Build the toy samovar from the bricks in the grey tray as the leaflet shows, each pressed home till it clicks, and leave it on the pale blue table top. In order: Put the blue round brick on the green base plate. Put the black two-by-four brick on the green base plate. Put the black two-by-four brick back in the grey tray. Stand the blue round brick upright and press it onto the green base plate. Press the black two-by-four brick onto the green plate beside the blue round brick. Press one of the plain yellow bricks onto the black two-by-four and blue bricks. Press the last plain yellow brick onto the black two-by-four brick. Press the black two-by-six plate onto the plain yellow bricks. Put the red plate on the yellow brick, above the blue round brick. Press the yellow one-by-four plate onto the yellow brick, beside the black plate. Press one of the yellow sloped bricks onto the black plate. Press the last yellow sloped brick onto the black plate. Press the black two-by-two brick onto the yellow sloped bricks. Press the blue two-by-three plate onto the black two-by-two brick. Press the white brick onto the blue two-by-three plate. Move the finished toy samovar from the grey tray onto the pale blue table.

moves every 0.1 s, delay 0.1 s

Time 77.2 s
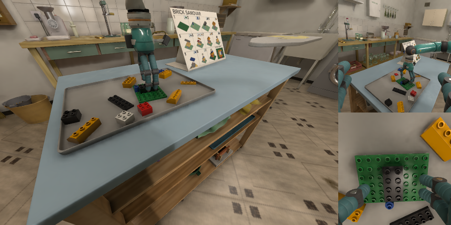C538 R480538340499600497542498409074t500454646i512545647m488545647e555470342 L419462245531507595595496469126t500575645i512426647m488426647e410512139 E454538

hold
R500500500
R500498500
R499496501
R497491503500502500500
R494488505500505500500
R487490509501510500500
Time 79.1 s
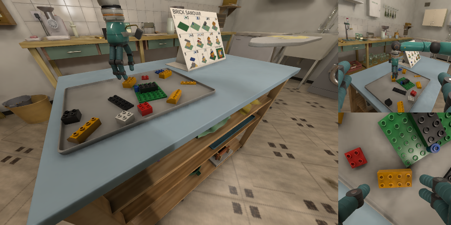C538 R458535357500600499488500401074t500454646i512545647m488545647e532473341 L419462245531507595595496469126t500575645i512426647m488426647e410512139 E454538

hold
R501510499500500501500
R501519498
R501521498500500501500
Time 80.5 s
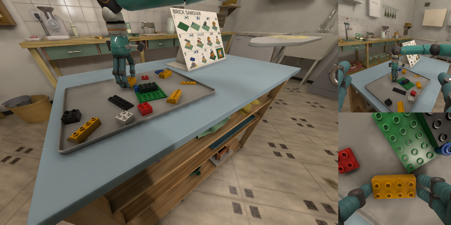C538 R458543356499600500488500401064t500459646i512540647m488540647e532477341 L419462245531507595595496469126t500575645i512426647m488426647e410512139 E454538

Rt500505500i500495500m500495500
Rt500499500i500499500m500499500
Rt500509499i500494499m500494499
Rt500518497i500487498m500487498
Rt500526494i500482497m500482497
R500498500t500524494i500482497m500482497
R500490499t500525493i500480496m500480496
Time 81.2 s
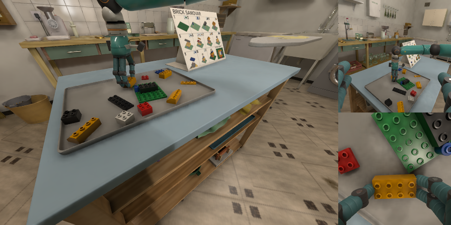C538 R458543356499600500488500401058t500462645i512538647m488537647e532477341 L419462245531507595595496469126t500575645i512426647m488426647e410512139 E454538

R503480496500497500500t500524494
R513473487499489500500
R524473476499480499500
R532483468500472499500
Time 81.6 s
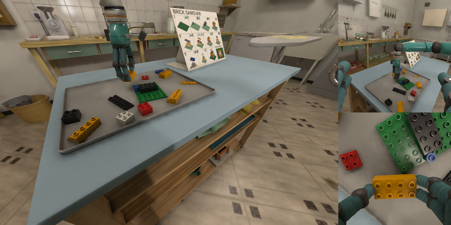C538 R462534353498600500499499400058t500463645i512538646m488537647e536473342 L419462245531507595595496469126t500575645i512426647m488426647e410512139 E454538

R535496465500470498500
R528504472499476498500
R518507482499484499500
R508506492499492500500
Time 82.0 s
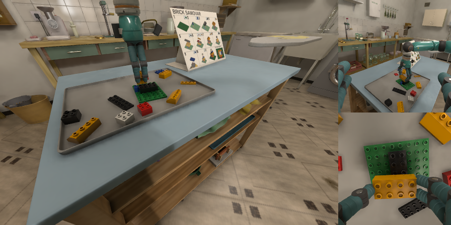C538 R474532340500600500536500407058t500463645i512538646m488537647e549470343 L419462245531507595595496469126t500575645i512426647m488426647e410512139 E454538

hold
hold
hold
R500504501
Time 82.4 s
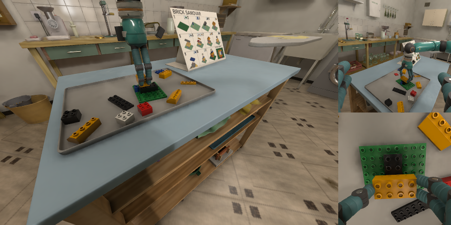C538 R476533339500600500540500408058t500463645i512538646m488537647e551470343 L419462245531507595595496469126t500575645i512426647m488426647e410512139 E454538

R500507502500501501500
R500508502
R500505501500500501500
R500503499
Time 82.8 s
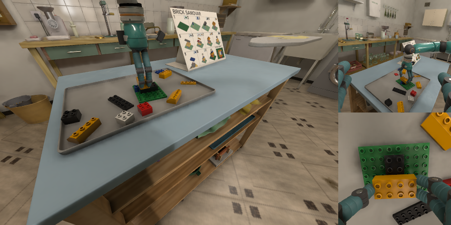C538 R476535339499600500539500408057t500463645i512538646m488537646e552471343 L419462245531507595595496469126t500575645i512426647m488426647e410512139 E454538

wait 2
R500501500
R500499500
R500500499
R500501499
R500502499
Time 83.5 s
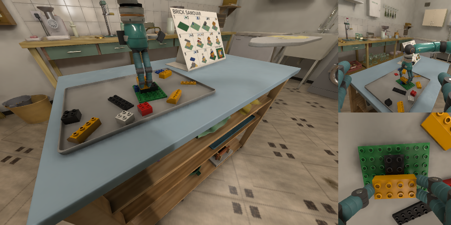C538 R476535339499600500540500408057t500463645i512537646m488537646e552471343 L419462245531507595595496469126t500575645i512426647m488426647e410512139 E454538

R500502499
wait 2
R501507500
R501511500
R501514500
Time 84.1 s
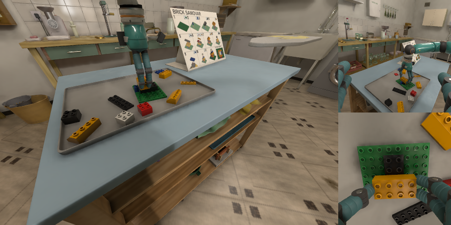C538 R476536339498600500540501408057t500463645i512537646m488537646e552471343 L419462245531507595595496469126t500575645i512426647m488426647e410512139 E454538

R501515500
R501516500
R501515500
R501511500
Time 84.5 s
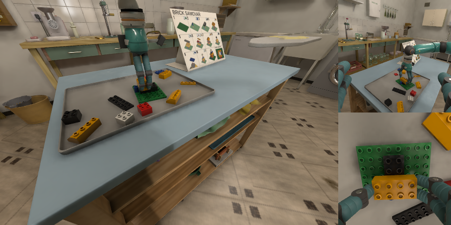C538 R475537339498600500540501408057t500463645i512537646m488537646e552472343 L419462245531507595595496469126t500575645i512426647m488426647e410512139 E454538

R501508500
R501504500
R501501500
hold
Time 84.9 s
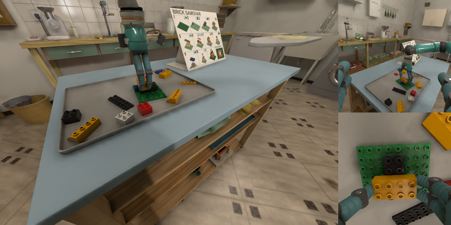C538 R476537339498600500540500408057t500463645i512537646m488537646e552472343 L419462246531507595595496469126t500575645i512426647m488426647e410512139 E454538

R500501500
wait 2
Rt500518496i500485498m500485498
R500500500t500506500i500495500m500495500
Rt500499500i500501500m500501500
R500500500t500498500i500502500m500502500
R500498500t500497500i500503500m500503500
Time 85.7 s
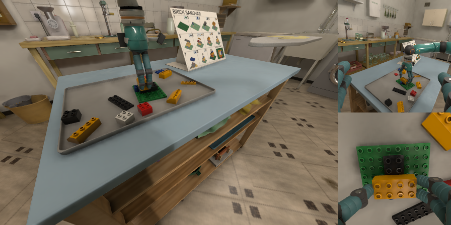C538 R476536339499600500540500408061t500461645i512539646m488539646e552472343 L419462245531507595595496469126t500575645i512426647m488426647e410512139 E454538

R500496500t500496500i500504500m500504500
R500488501t500493500i500506500m500506500
R502482504500503500500t500495500i500504500m500504500e503487501
R508481517500512500500
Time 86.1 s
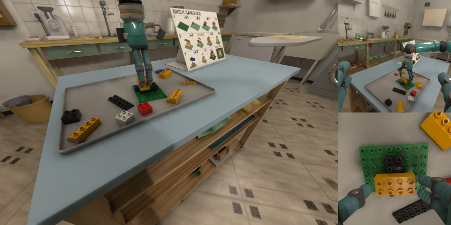C538 R476533339498600500539500408071t500456645i512543646m488543646e552471343 L419462245531507595595496469126t500575645i512426647m488426647e410512139 E454538

R514485532500521500500
R519494542500528500500
R521502546500531500500
R521507547500532500500
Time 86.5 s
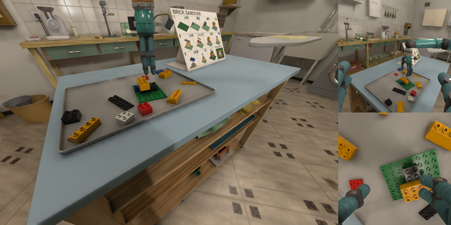C538 R482528354499600500507500400073t500454645i512544646m488544646e557466343 L419462245531507595595496469126t500575645i512426647m488426647e410512139 E454538

R521507546500532499500
R521507545501531499500
R519507542501528500500
R514509532501521500500
